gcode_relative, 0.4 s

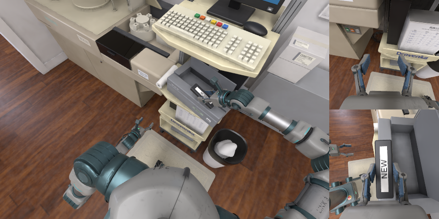R 513 53 1047, 31 64 -70, 94 -32 13, 44. L 355 334 741, 91 0 -41, 1 -100 1, 72. Base. Camera 26 32 1685, 44 22 -87, 47 -88 1

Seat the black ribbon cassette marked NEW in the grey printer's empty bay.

T1 G91 G1 X60.7 Y31.3 Z-0.3 A0.0 B0.0 C0.0 S30.2
